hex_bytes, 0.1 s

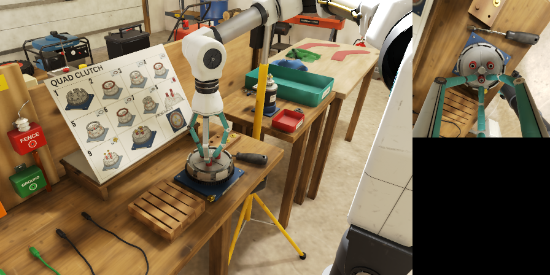R 7 505 683, 2 100 -2, 80 -3 -60, 26, tips 0 -19 199, 17 10 199, -17 10 199. Base. Camera 591, 0 54 84, 100 0 0

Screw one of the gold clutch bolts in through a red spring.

7FC8037FB800800800D9A800800800800800800800800800800800800
